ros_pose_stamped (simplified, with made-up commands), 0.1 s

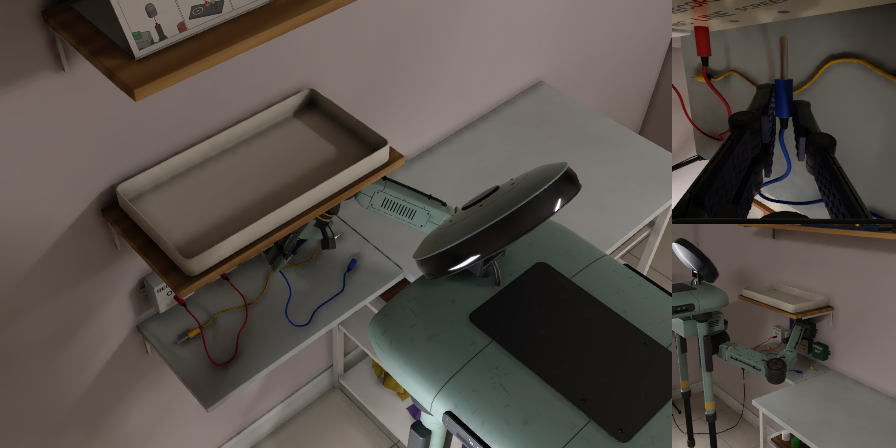R 697 -9 83, 21 60 -77, -1 -79 -61, 13. Base. Camera -290 664 1412, 53 -45 -71, -65 -76 0
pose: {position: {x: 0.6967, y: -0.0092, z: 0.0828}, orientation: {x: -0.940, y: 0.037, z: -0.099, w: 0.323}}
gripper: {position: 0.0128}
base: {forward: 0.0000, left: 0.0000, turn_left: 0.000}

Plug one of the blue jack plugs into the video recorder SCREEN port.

pose: {position: {x: 0.6985, y: -0.0087, z: 0.0827}, orientation: {x: -0.940, y: 0.036, z: -0.100, w: 0.323}}
gripper: {position: 0.0000}
base: {forward: 0.0002, left: 0.0000, turn_left: 0.000}
